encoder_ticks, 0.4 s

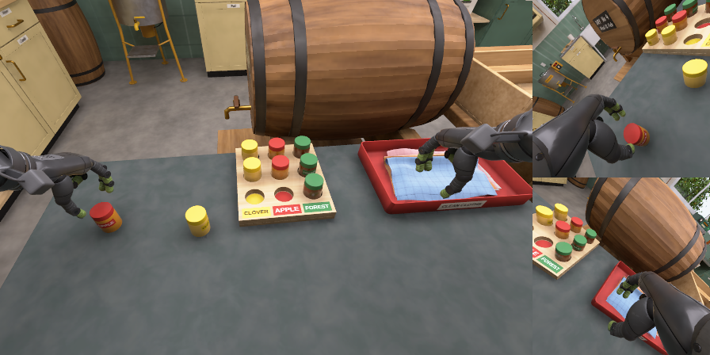R joints 89 83 -74 124 -107 69 -142, 434 -340 153, 0 0 -100, 100 9 0, 52, tips 14 13 124, 24 79 125, 7 80 125, -10 41 66, -22 40 59. L joints 88 79 -85 116 75 -55 22, 462 325 95, 0 0 -100, -94 34 0, 53, tips 15 -13 124, 24 -81 126, 6 -81 126, -10 -40 66, -21 -39 60. Torso joints 243. Base. Head -3 42. Camera 117 -4 511, 68 -4 -73, -5 -100 0
3065,2991,1206,3456,833,2837,434,52,14,13,124,24,79,125,7,80,125,-10,41,66,-22,40,59,3055,2948,1086,3373,2907,1425,2296,53,15,-13,124,24,-81,126,6,-81,126,-10,-40,66,-21,-39,60,243,0,0,2048,2014,2526

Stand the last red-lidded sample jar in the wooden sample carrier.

3065,2991,1206,3456,833,2837,434,52,15,13,124,24,80,125,7,80,125,-10,41,66,-21,39,59,3031,2946,1075,3371,2882,1453,2305,59,15,-9,124,24,-84,126,6,-84,126,-10,-41,65,-21,-39,59,243,0,0,2048,2014,2527
